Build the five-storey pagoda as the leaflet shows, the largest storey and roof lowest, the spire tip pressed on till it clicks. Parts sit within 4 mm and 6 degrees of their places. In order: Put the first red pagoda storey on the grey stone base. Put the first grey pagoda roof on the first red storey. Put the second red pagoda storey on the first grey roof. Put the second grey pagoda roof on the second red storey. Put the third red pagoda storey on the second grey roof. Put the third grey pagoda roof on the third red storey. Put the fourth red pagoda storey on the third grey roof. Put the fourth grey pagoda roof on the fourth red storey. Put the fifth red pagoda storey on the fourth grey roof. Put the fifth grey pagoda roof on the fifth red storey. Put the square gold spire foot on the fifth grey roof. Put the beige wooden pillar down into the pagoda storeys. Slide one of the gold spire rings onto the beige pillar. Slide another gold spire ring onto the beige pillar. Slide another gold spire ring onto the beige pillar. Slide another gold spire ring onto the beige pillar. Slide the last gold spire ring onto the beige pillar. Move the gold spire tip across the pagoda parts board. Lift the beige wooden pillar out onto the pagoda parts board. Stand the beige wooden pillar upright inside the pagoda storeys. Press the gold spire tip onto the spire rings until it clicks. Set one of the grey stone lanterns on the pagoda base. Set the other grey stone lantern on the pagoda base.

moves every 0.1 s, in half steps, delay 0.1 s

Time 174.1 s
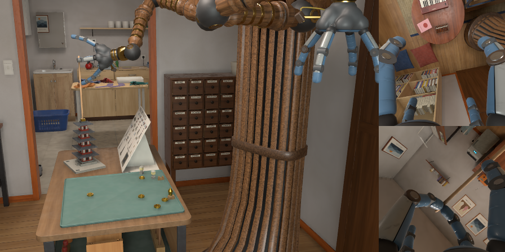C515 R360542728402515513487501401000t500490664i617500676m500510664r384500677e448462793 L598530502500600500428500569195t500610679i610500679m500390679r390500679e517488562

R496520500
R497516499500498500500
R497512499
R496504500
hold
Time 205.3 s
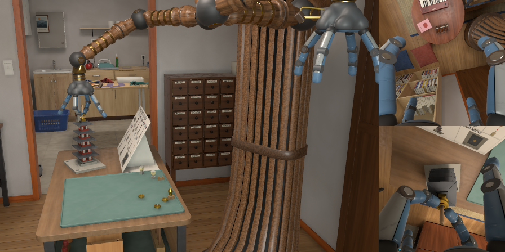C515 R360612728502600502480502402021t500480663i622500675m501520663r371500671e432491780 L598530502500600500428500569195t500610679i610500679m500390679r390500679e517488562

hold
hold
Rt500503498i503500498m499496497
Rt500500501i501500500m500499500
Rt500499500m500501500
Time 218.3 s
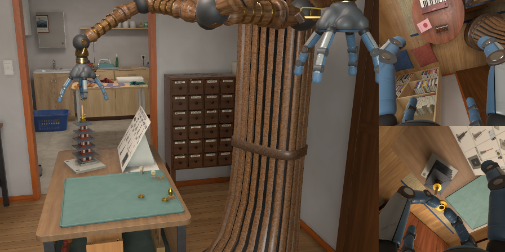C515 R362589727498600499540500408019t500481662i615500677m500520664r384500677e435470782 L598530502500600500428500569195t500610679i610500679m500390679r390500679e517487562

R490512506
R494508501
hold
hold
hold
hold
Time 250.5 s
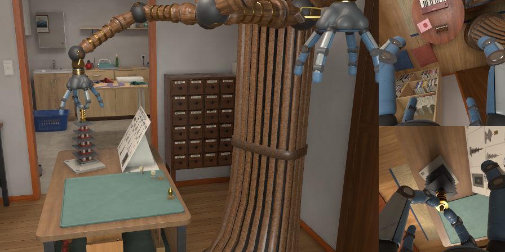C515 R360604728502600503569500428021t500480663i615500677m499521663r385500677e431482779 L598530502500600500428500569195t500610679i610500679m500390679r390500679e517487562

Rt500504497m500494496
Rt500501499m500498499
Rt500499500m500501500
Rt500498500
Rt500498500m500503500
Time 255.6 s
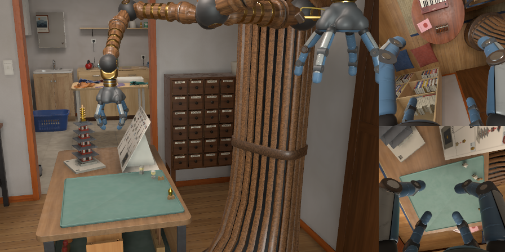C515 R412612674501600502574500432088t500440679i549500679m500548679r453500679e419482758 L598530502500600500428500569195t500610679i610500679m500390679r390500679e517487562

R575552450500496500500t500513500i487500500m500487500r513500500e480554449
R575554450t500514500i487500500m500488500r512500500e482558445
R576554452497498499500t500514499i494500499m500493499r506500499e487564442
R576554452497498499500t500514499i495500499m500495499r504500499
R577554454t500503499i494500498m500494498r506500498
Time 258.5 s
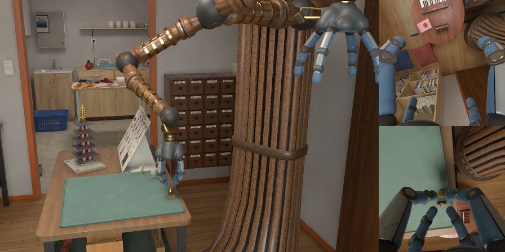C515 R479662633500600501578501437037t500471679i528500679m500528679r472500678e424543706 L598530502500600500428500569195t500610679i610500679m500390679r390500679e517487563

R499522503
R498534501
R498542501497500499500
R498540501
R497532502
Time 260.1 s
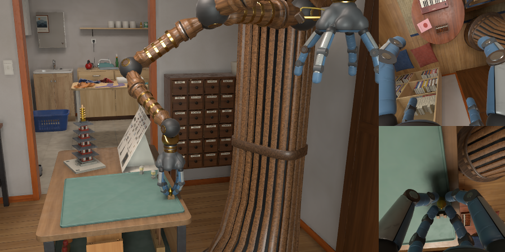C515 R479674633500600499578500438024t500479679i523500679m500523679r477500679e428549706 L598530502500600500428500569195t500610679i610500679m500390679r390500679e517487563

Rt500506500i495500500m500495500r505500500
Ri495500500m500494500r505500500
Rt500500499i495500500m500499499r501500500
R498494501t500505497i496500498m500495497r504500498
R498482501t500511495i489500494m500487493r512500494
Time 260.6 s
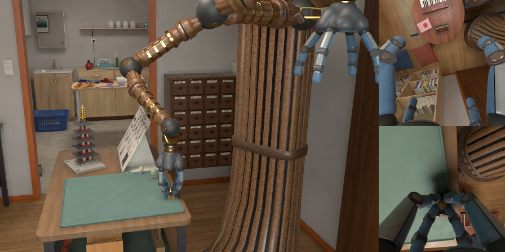C515 R479674633500600499578500438019t500482680i518500680m500520680r480500680e427549706 L598530502500600500428500569195t500610679i610500679m500390679r390500679e517487563

R498468501t500513494i485500491m500483491r516500491
R498458501
R498460501m500483491
R498472501i485499491m500482490r516500491
R498486501t500512493i484499490m500481489
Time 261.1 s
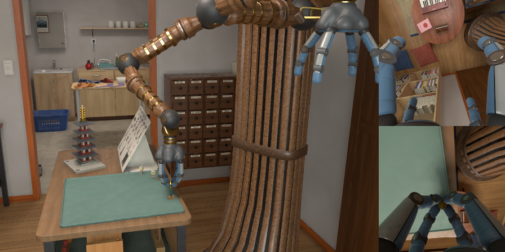C515 R479664633499600499578500438016t500484679i517500679m500520679r481500679e425545707 L598530502500600500428500569195t500610679i610500679m500390679r390500679e517487563

Rm500481490r517500491
hold
hold
R492492505
R481482514500502500500
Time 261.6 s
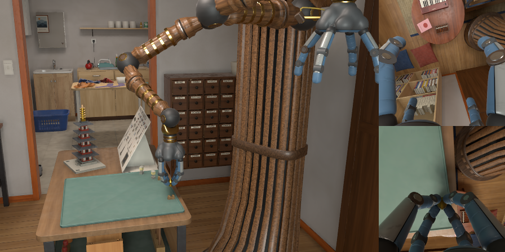C515 R479663633500600499578500438016t500484679i517500678m500519679r481500679e424544707 L598530502500600500428500569195t500610679i610500679m500390679r390500679e517487563

R464472530500506500500
R448466542502508499500
R434460553501510497500
R426454558499512498500t500513493i483499490m500479489r519500489
R422452561500512500500t500514492i482499489m500478488r520500488e478430570
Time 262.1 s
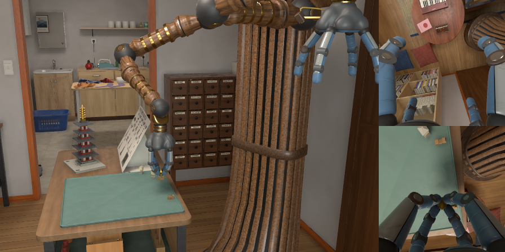C515 R466653643500600499574499433016t500484679i517500678m500519679r481500679e419534720 L598530502500600500428500569195t500610679i610500679m500390679r390500679e517487563

R422452561502512499500t500515492i481499489m500477487r521500488
R422452561502512499500m500478487
R422452561500512500500
R422452561500512500500
R421452562502512499500
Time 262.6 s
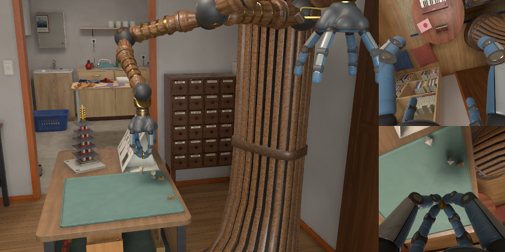C515 R445639660500600499566499425015t500484679i517500678m500519679r482500679e416514741 L598530502500600500428500569195t500610679i610500679m500390679r390500679e517488563

R421452562502512499500
R422452561500512500500
R422452561500512500500e516430551
R422454561502512499500e515428543
R421454562502512499500
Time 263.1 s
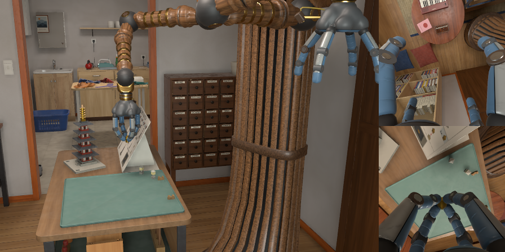C515 R424625677500600499556499417015t500484679i517500678m500519679r482500679e420495760 L598530502500600500428500569195t500610679i610500679m500390679r390500679e517488562

R421452559500512500500
R421452559500512500500
R421454562500512500500
R421452562500512500500e525448532
R421452562500512500500e522454524
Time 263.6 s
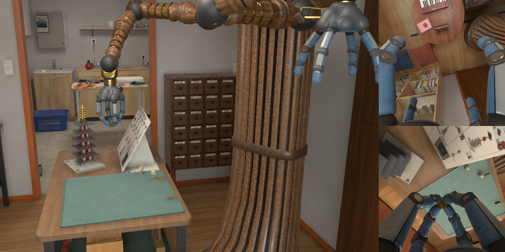C515 R403611694500600499546499411015t500484679i517500678m500519679r482500679e427479772 L598530502500600500428500569195t500610679i610500679m500390679r390500679e517488562

R420452560500512500500e523464526
R421454559502514499500e521470522
R421454559502514499500e519474519
R422454561500512500500e518478517
R422454561501510502500e517478515
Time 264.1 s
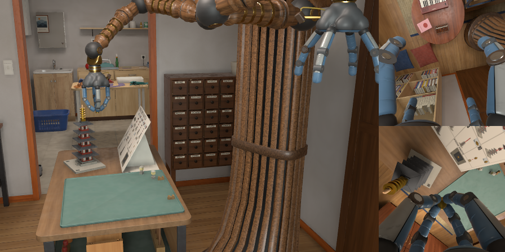C515 R382597710500600499535499406015t500484679i517500678m500519679r482500679e433470779 L598530502500600500428500569195t500610679i610500679m500390679r390500679e517488562

R426456556500510500500e511484510
R432462550500510500500e505490504
R440470544501510502500e504492502
R451482535501508502500i481500489m498478487e503494501
R460490527500506500500
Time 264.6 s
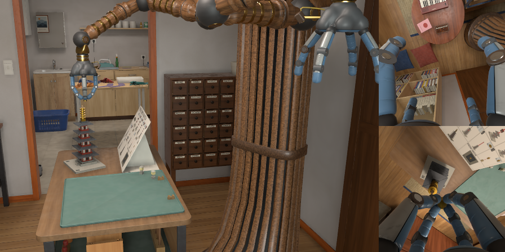C515 R365586724500600499526499403015t500484679i517500678m500519679r482500679e436467782 L598530502500600500428500569195t500610679i610500679m500390679r390500679e517488562

R473502517502504499500
R485512510
hold
R497506502
hold
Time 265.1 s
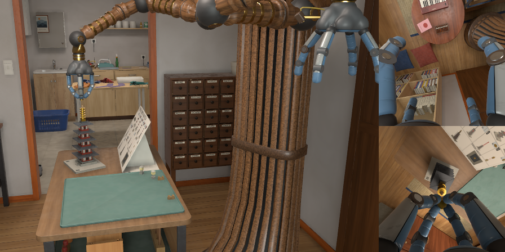C515 R360586728500600500524500403015t500484679i517500678m500519679r481500679e435469781 L598530502500600500428500569195t500610679i610500679m500390679r390500679e517488562

hold
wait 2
R494504499
hold
R494504499
hold
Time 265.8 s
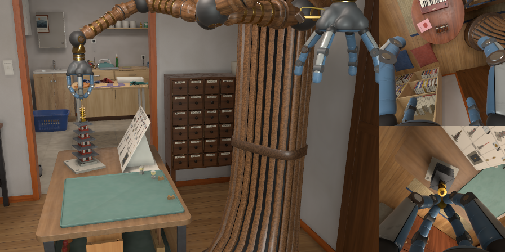C515 R360586728500600500524500403015t500484679i517500678m500519679r481500679e435469781 L598530502500600500428500569195t500610679i610500679m500390679r390500679e517488562

hold
hold
R497512502
R498522501498500501500
R498528501r521501487
R499530503
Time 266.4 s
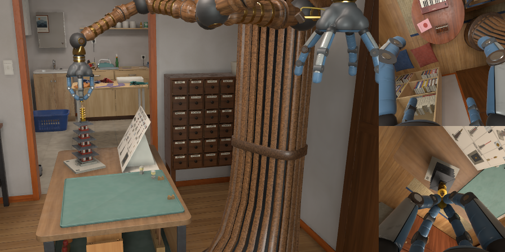C515 R360589728499600499524499403015t500484679i517500678m500519679r481500679e435471782 L598530502500600500428500569195t500610679i610500679m500390679r390500679e517488562

R498528501e495506496
R497524499
R494518499
R497516499
hold
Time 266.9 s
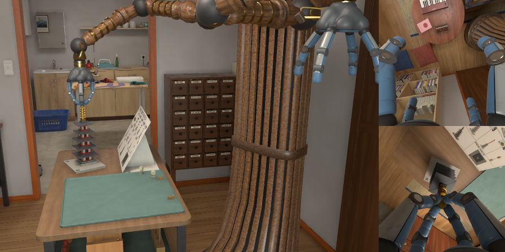C515 R360595728499600499524499403015t500484679i517500678m500519679r481500679e434474781 L598530502500600500428500569195t500610679i610500679m500390679r390500679e517487562

hold
hold
R497508502
R496510500
R497512499
R497516499500500500500
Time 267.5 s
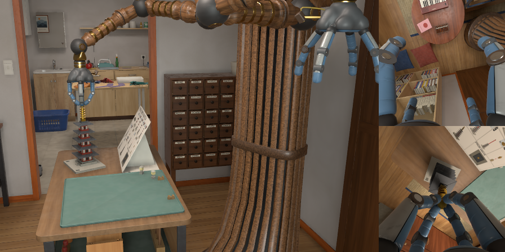C515 R360595728499600499524499403015t500484679i517500678m500519679r482500679e434475781 L598530502500600500428500569195t500610679i610500679m500390679r390500679e517487562

R498518501
R498520501
hold
hold
R498510501t500515491i481500488m500478487r520500488
R500498500
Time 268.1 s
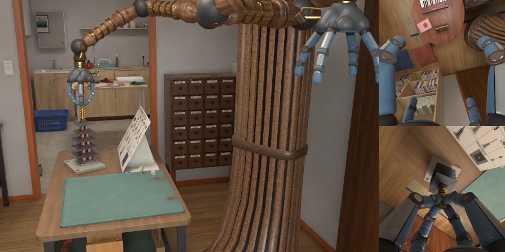C515 R360595728499600499524499403015t500484679i517500678m500519679r482500678e434475781 L598530502500600500428500569195t500610679i610500679m500390679r390500679e517487562

R497484499
R497470499e504470500
R497466499
R496470498
R494480499
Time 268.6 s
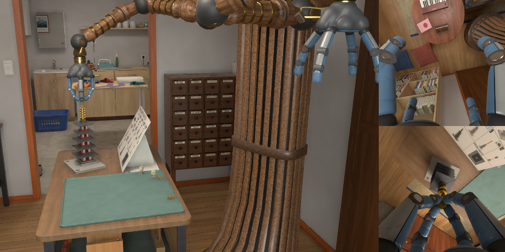C515 R361589728499600499524500403015t500484679i517501678m500519679r482500678e435471782 L598530502500600500428500569195t500610679i610500679m500390679r390500679e517487562

R496488500
hold
hold
hold
hold
R498504489
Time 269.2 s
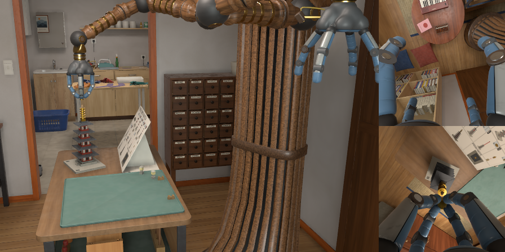C515 R360586728499600499524499403015t500484679i517501678m500519679r482500678e436469782 L598530502500600500428500569195t500610679i610500679m500390679r390500679e517487562

R502510477
R509524461e487500482
R512540448e479508473
R513558435e469526465
R515572429e467536462
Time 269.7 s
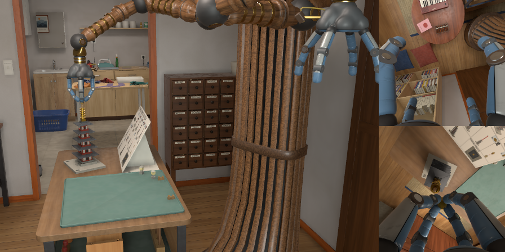C515 R363590720499600499524499403015t500484679i517501678m500519679r482500678e432470779 L598530502500600500428500569195t500610679i610500679m500390679r390500679e517488562

R517582433e468540461
R516584438e469546458
R515586441e472550459
R514588444e472556456 Le503500493
R514590444e476558454 Le506498494
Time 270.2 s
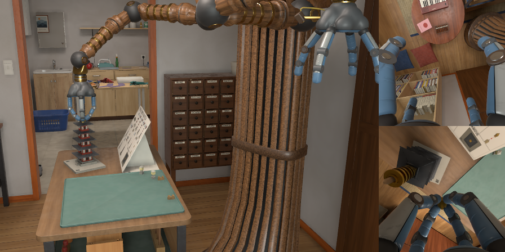C515 R368612702499600499524499403015t500484679i517501678m500519679r481500678e424483767 L598530502500600500428500569195t500610679i610500679m500390679r390500679e517488562

R513590445e479566454
R514590447e490586466
R514590447e494586464
R513592449
R513592449501500502500
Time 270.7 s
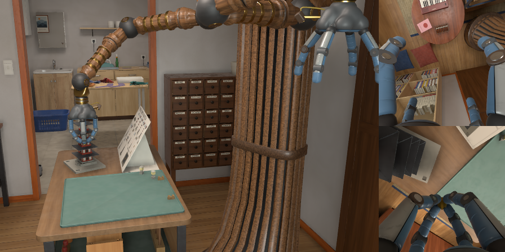C515 R372636687500600499524499403015t500484679i517501678m500519679r481500678e419504756 L598530502500600500428500569195t500610679i610500679m500390679r390500679e517487562

R512588448
R513586449
R511580458e512576459
R509572466
R507562477
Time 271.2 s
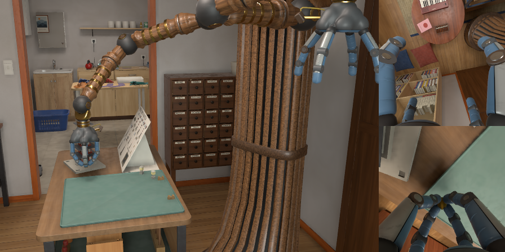C515 R376660673500600500524500403015t500484679i516501678m500519679r481500678e419525742 L598530502500600500428500569195t500610679i610500679m500390679r390500679e517488562

R502550485
R499538491
R500528496
R499522498
R497518499
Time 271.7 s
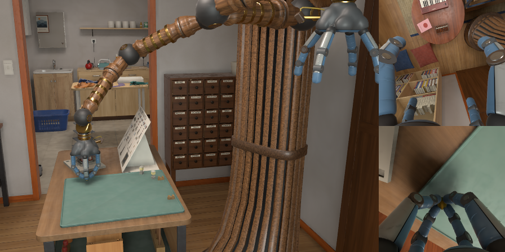C515 R378672668499600500524500403015t500484679i516501678m500519679r481500678e422535735 L598530502500600500428500569195t500610679i610500679m500390679r390500679e517488562

hold
R498504501
hold
Ri481499489m498477487
Rt500511494i486500492m499483491r516500491
Rt500504498i495500497m500494497r506500497
Rt500499500i501500500m500501500r499500500
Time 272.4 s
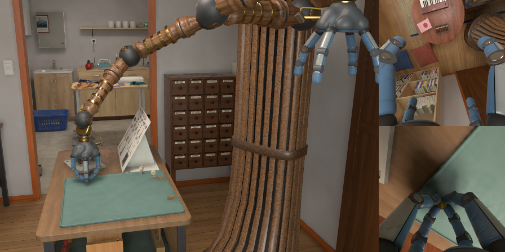C515 R377674668499600500524500403017t500484679i517500678m500520679r481500679e422537734 L598530502500600500428500569195t500610679i610500679m500390679r390500679e517488562

Rt500499500i501500500m500501500r499500500
Rt500498500i501500500m500501500r499500500
Rt500498500i502500500m500502500r498500500
Rt500493499i506500499m500505499r494500499
Rt500490500i511500500m500510499r489500500
Ri508500501m500507500r492500501
Rm500503500r497500501
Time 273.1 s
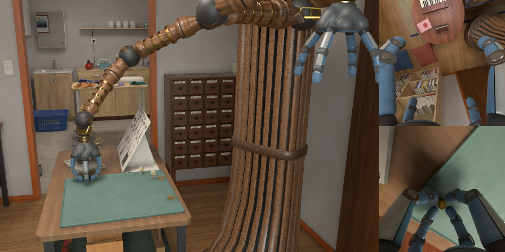C515 R378674668499600500524500403034t500474679i526500678m500528679r472500678e423537734 L598530502500600500428500569195t500610679i610500679m500390679r390500679e517488562

R498500501
R498492501
R498478501
R498464501e488466515
R497454502e486462516
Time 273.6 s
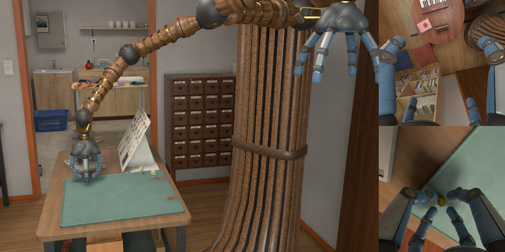C515 R378671668499600500524500403038t500471679i528500679m500529679r471500679e422535735 L598530502500600500428500569195t500610679i610500679m500390679r390500679e517488562

R498456501e489464516
R498464501
R498476501
R498486501
R498494501
